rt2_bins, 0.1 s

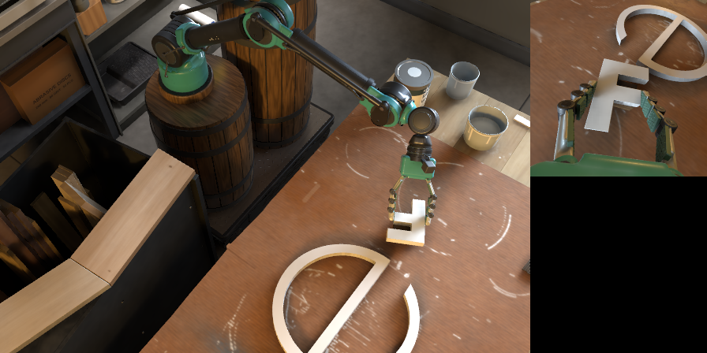R 318 897 914, 66 36 -66, 47 -88 0, 80. Camera 1100 1075 2203, -42 -36 -83, -62 79 -3

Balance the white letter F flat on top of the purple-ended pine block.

0 128 128 128 128 128 128 13
